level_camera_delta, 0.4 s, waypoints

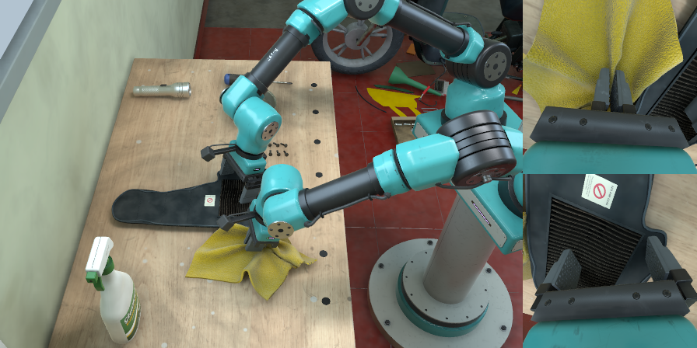R -58 1020 872, -28 95 -16, -49 0 87, 94. L -17 1039 709, -31 95 -6, -20 0 98, 7. Camera 1939, 0 75 66, 100 0 0

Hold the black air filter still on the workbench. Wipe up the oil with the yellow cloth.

R499503500500500501500 L542488489500500500501
